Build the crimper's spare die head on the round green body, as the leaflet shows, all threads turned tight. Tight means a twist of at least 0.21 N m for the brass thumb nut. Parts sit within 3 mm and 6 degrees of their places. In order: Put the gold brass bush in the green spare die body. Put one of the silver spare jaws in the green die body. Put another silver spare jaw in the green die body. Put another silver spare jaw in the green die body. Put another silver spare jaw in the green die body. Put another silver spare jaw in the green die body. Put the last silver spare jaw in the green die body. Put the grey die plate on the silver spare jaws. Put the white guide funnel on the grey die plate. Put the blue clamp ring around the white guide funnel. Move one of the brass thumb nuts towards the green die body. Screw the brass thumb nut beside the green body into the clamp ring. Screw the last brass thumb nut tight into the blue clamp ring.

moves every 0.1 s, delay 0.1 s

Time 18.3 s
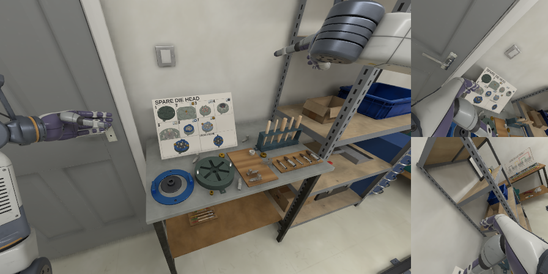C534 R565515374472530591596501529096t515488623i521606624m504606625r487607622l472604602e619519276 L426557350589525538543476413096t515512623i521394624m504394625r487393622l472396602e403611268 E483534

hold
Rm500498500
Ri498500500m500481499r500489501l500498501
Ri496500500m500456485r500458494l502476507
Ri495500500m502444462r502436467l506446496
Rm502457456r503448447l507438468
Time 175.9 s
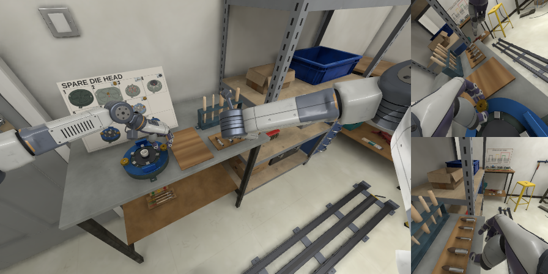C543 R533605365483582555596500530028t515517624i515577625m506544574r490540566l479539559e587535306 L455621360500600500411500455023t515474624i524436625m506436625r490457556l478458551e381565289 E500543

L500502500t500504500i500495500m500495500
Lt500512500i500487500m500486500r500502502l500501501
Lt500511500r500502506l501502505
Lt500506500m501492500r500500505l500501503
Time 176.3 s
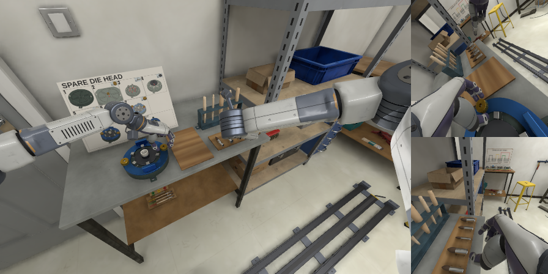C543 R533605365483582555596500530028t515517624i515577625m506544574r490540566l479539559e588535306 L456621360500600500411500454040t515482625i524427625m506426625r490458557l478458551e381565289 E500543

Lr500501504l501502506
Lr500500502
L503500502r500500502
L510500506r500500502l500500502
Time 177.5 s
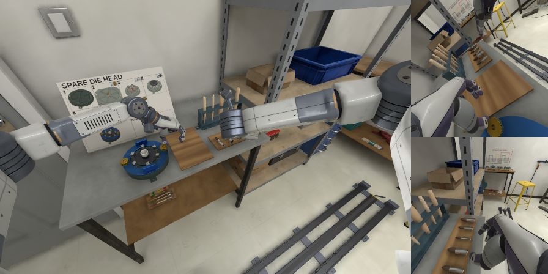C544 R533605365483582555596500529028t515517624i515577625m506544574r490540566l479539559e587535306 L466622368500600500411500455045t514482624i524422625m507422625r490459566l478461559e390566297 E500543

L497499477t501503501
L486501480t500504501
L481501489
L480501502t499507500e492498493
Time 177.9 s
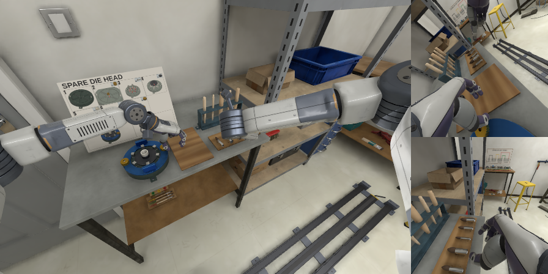C543 R533605365483582555596500530028t515517624i515577625m506544574r490540566l479539559e587535306 L465621360500600500411501454042t517479624i524422625m507422625r490459566l478461559e386565295 E500543

L482501513t496509500e499497500
L486501521t493508500e506500506
L493501523t490504500
L507500521t489496500
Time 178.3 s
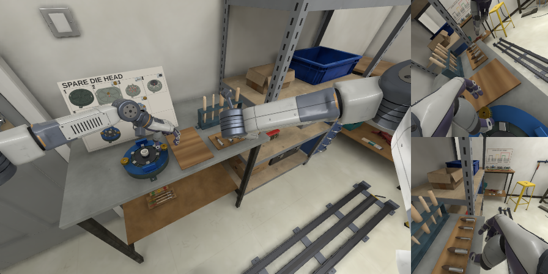C543 R533604365483582555596500530028t515517624i515577625m506544574r490540566l479539559e588535306 L459621364500600500411500454057t519494624i524422625m507422625r490459566l478461559e384564294 E500543

L519500513t494492500
L526499502t498494500
L522499491t501494500
L511500481t503496500
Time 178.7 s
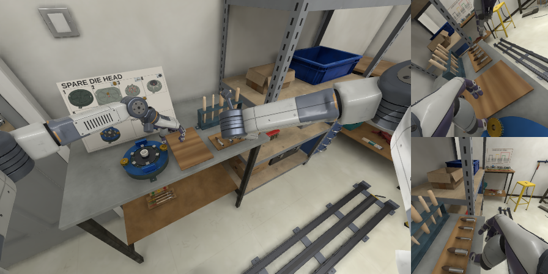C544 R533605365483582555596500529028t515517624i515577625m506544574r490540566l479539559e587535306 L466621368500600500411500455049t509486624i524422625m507422625r490459566l478461559e389565297 E500543

L497500478t504498500
L486500481t504500500
L480501488t504505501e485496487
L479502500t503509501
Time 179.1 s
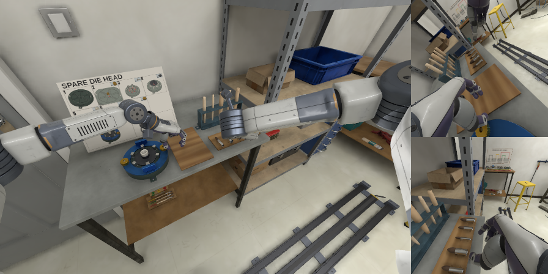C543 R533605365483582555596500530028t515517624i515577625m506544574r490540566l479539559e587535306 L465621360500600500411501455040t515477624i524422625m507422625r490459566l478461559e386565295 E500543

L481502512t499511501
L486502521t495510500
L492501524t491508500
L504501522t490501500
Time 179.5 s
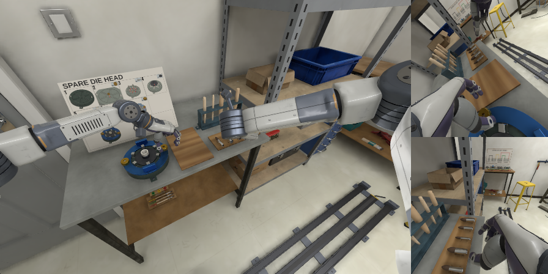C543 R533605366483582555596500530028t515517624i515577625m506544574r490540566l479539559e588535307 L460622364500600500411500454057t525494624i524422625m507422625r490459566l478461559e384565294 E500543

L517500515t489492500
L526500503t493490500
L526499492t497487500
L513499481t502490500
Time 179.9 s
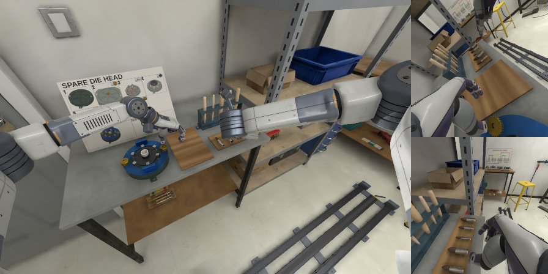C544 R533605365483582555596500529028t515517624i515577625m506544574r490540566l479539559e587535306 L466622368500600500411500454052t507489624i524422625m507422625r490459566l478461559e390565297 E500543

L498500477t505494500e486495489
L485500480t505499500
L481501488t505504500
L480502501t504510501
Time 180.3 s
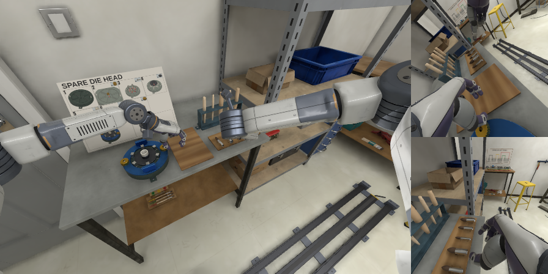C543 R533605365483582555596500530028t515517624i515577625m506544574r490540566l479539559e587535306 L465621360500600501411501455038t515475623i524422625m507422625r490459566l478461559e386564295 E500543

L481502513t499512501
L485502521t495512501
L492501524t491510501
L504501523t489503500
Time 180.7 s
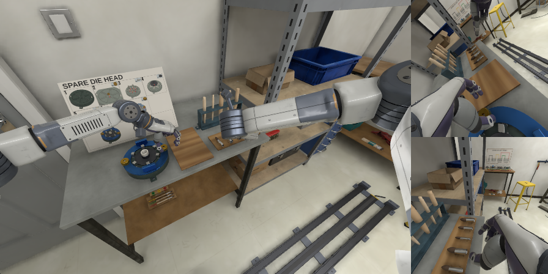C543 R533605366483582555596500530028t515517624i515577625m506544574r490540566l479539559e587535307 L460622364500600500411500454056t526493624i524422625m507422625r490459566l478461559e384565294 E500543

L517500516t489494500
L526500503t492490500
L526499492t496487500e508496507
L515499481t502488500e497493499
